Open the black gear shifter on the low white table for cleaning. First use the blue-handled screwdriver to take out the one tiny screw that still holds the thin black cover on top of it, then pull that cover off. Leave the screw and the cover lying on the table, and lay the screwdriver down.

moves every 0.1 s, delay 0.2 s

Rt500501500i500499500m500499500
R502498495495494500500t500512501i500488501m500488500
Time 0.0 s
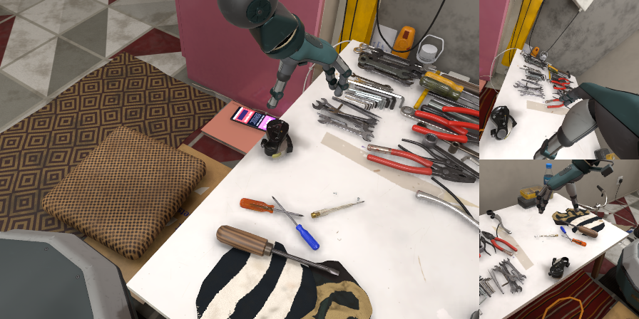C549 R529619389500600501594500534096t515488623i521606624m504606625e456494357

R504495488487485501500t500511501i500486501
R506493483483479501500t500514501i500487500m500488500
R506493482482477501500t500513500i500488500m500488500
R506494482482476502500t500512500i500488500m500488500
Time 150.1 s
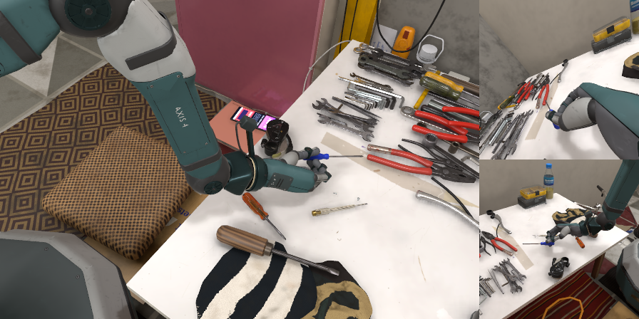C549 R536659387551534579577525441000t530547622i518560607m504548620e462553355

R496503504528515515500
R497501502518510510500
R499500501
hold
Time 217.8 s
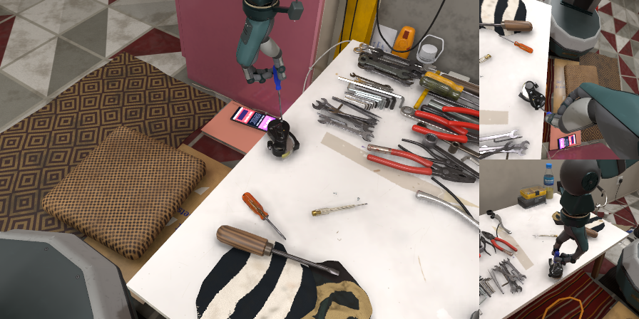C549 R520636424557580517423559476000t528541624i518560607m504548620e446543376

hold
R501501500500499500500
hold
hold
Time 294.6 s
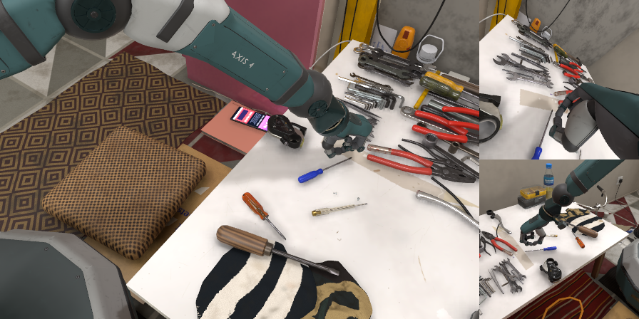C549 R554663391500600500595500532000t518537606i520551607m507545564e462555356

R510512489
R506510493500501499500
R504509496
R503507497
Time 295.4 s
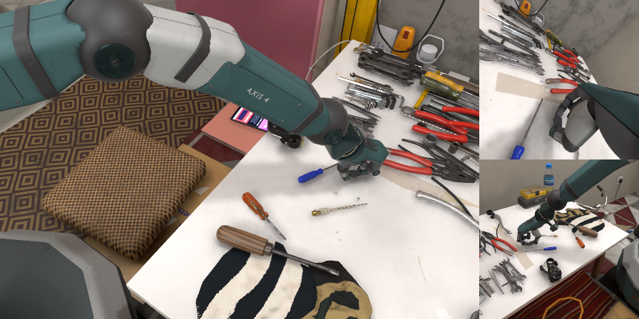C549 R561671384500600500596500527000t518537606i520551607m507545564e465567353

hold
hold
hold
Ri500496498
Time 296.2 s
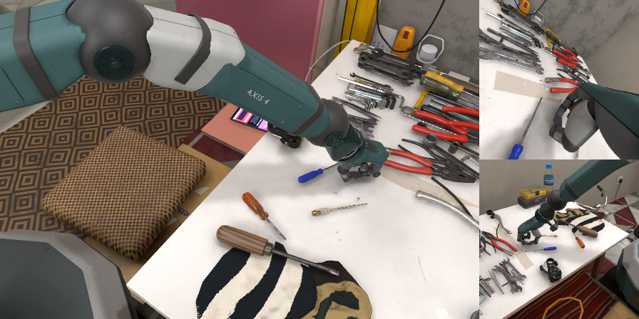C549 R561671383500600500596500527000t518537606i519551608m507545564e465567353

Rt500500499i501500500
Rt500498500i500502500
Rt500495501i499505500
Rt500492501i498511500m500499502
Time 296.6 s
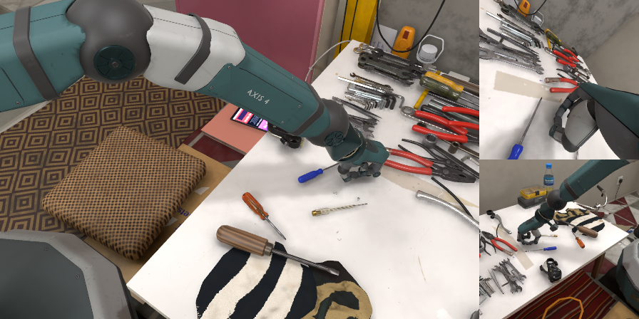C549 R561672383500600500596500527000t518537606i520551608m507545564e465567353

Rt500496500m500499505
Rm500497505
Rm500500506
Rm500500505
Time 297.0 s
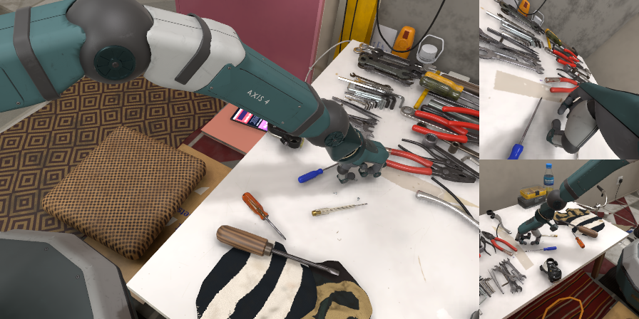C549 R561672383500600500596500527007t518531606i518562608m507544568e466567353

hold
hold
R500498500
R500495500m500501501
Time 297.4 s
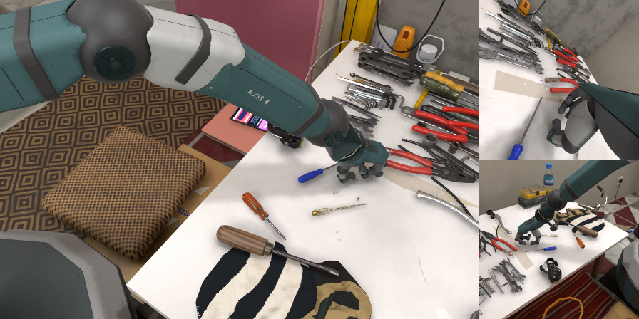C549 R561672383500600500596500527006t518532606i518563608m507543573e466567353

R500490500
R500487500
R500485500
R500485500
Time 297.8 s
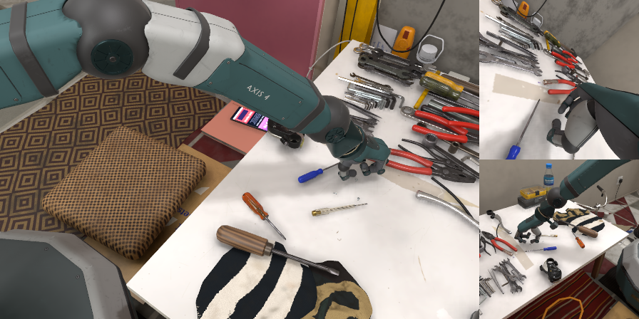C549 R561669383500600500596500527007t518532606i518563608m507544574e465565352

R500490500
hold
hold
hold
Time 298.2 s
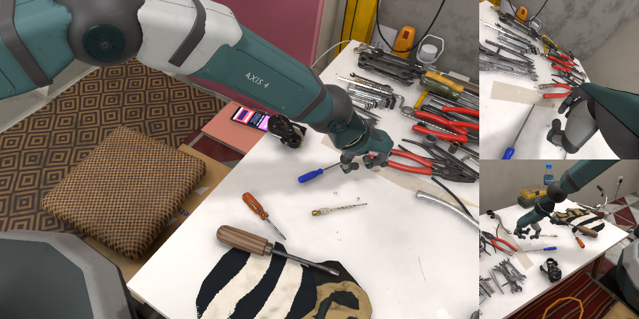C549 R561664383500600500596500527007t518532606i518563608m507544574e464561352

R490484505502499493500
R478470511504497487500
R468467518505496485500
R465478524505495486500
R463484529504494488500
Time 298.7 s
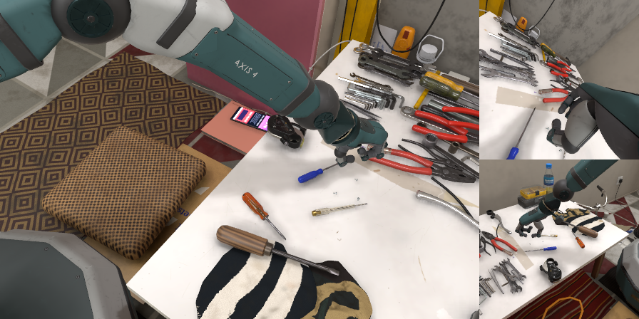C549 R557657385510599503595490528007t518532606i518563608m507544574e461551353

R463488532504493490500
R464492534503492493500
R465494536502492495500
R466496537502492496500
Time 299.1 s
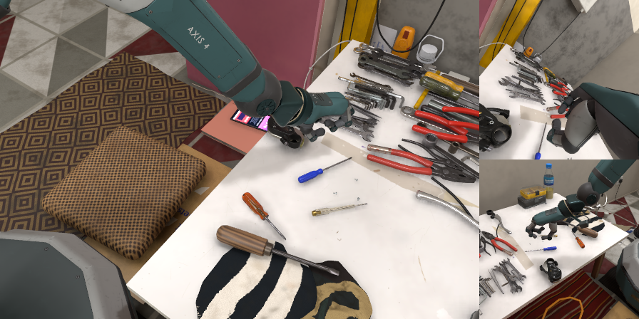C549 R543650397527596511589471535007t518532606i518563608m507544574e454539357

R468498535502493498500
R479500522501495499500
R492500509500498500500
hold
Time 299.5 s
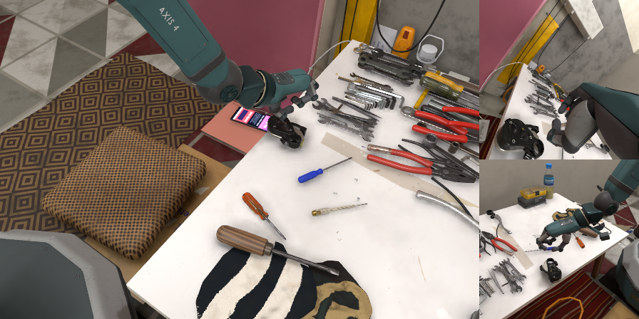C549 R529648411532593517582464544007t518532606i518563608m507544574e448535364

hold
hold
hold
Rt500499502i500501503m499500501
Rt500493508i499509511m499499510
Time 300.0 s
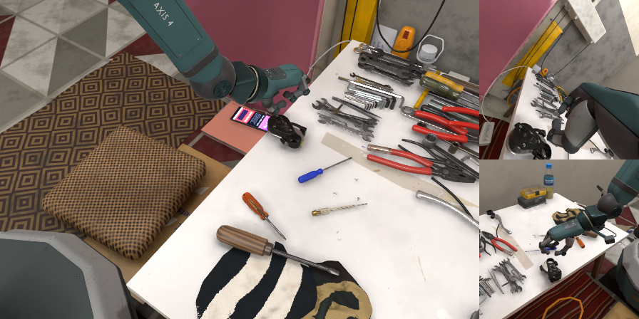C549 R528648414531593517582464545007t518532606i518563608m507544574e448535365

Rt501480517i498524517m498513534
Rt500468516i501535513m498544547
Rt500465508i503528505m498558537
Rt498476501i502517499m500550516
Rt497488498i503507498m500522501
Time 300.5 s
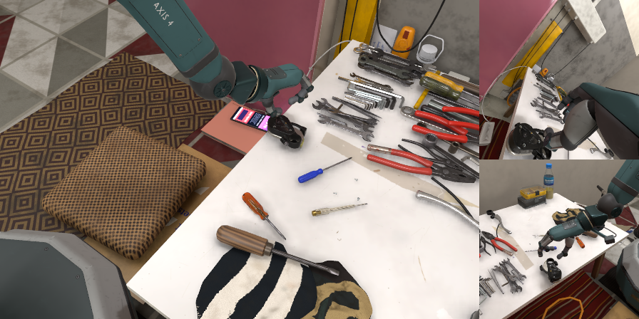C549 R528648414531593517582464545045t519513622i516588626m504556609e448535365

Rt497495499m500509499
hold
R499500501499500501500t499515501i501486501m500489500
R497500503498499504500i501483501
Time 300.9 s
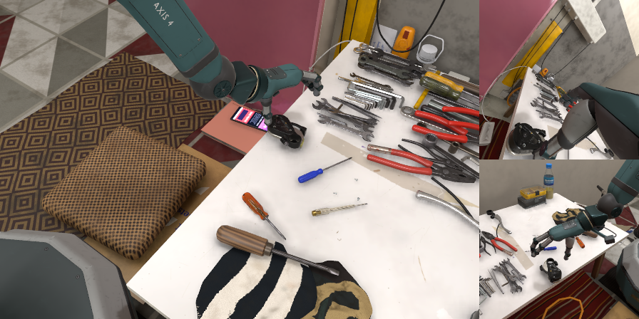C549 R528648414531593517582464545096t516489623i520605624m504603625e448535365

R495500504497499506500t500514501i500485501m500487501
R495500505497499506500t500511500i500494500m500488500
R496501504496499506500t500506500i500494500m500495500
R496502504496499507500t500505500i500496500m500495500
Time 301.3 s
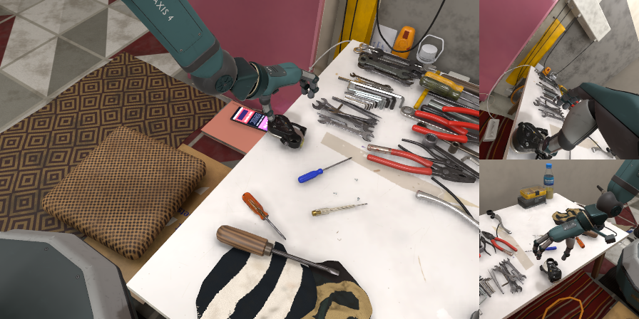C549 R526648415527595515583469547073t515503624i521589625m504593625e447534365

R496502504496499507500i500498500m500499500
R497502504496499506500t500506500i500496500m500497500
R497503504496499506500t500501500i500498500m500499500
R498504504496499507500t500505500i500496500m500498500
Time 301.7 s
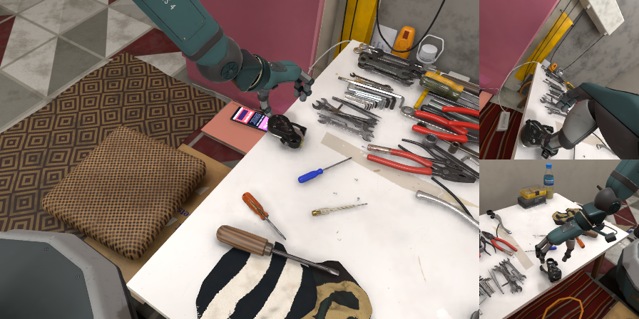C549 R524649416517598510585480549060t515509625i521584625m504585625e446533366

R498506503496500507500t500498500i500502500m500499500
R499509502497500506500i500502500
R499511502497500505500
R500511502497499505500
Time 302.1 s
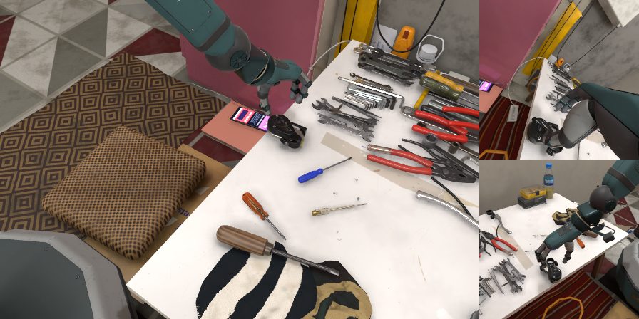C549 R523651417508600505585491551054t515513625i521581625m504584625e446534367

R500510501497500504500
hold
hold
R500500500500500500500
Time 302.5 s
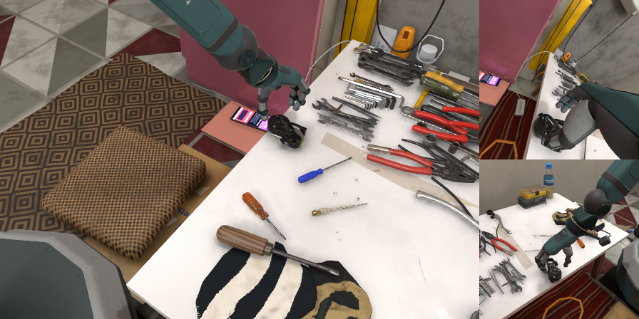C549 R522655418501600501586499552058t515511625i521583625m504583625e448538368

hold
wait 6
R500507500
R500513500500500499500
R500514500501500499500
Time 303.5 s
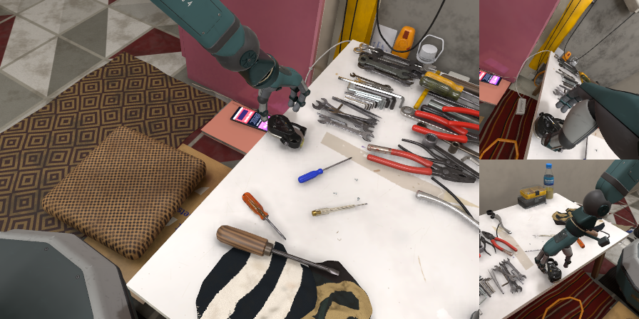C549 R522656418500600500586500552058t515511625i521583625m504583625e448538369

R500510500
R500509500501500499500
R500506500
R500503500
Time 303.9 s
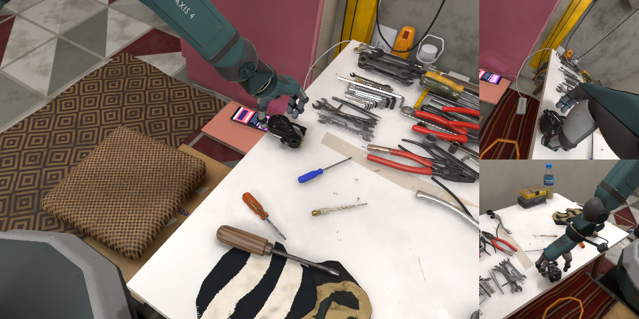C549 R522661418501600501586499551058t515511625i521583625m504583625e450542369

hold
R500501500
hold
Rt500505500i500495500m500495500
hold
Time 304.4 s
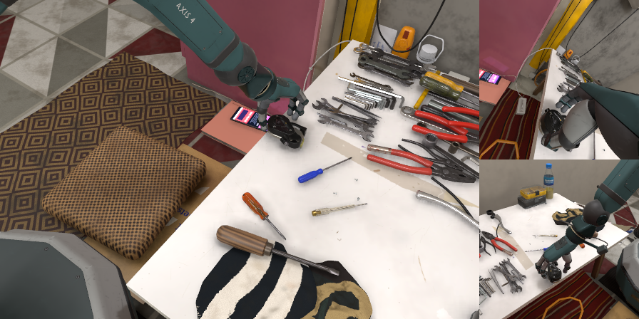C549 R522662418502600501586498551058t515511625i521583625m504583625e450543370

Ri500495500m500495500
Rt500504500i500495500m500495500
Rt500504500i500495500m500495500
Rt500504500i500495500m500495500
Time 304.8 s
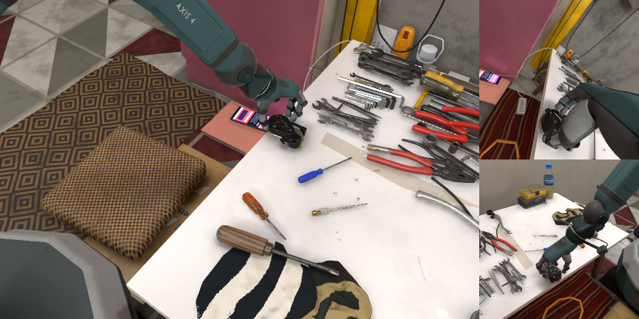C549 R522663418502600501586498552049t515515625i521578625m504579625e450543370

Rt500501500i500499500m500499500
Rt500506499i500498499m500499499
Rt501509498i500497499m500499499
Rm500498499
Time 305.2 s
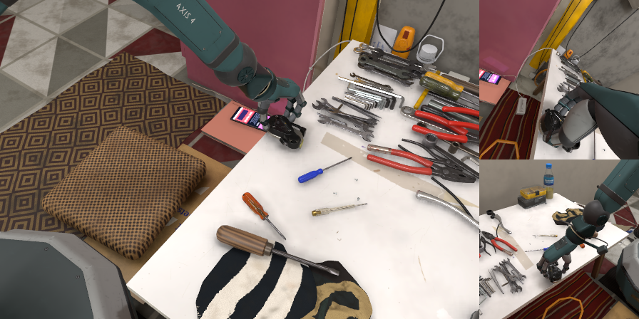C549 R522662418502600501586498552045t515516625i521575625m504575626e450543370

Rt500508499i500495500m500496499
hold
hold
R500499500
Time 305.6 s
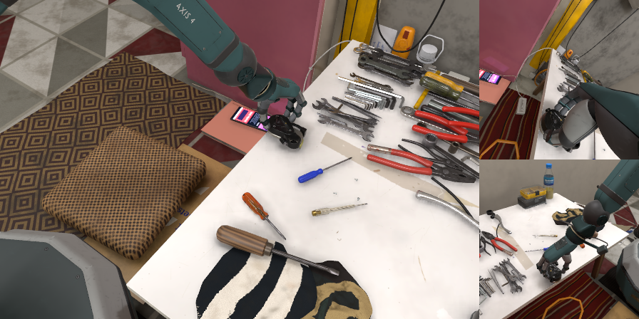C549 R522662418502600501586498552043t515518624i521575625m504576625e450543370

R500498500
R500498500
R500498500t500508499i500494499m500496500
R500498500t500506499i500495499m500497500
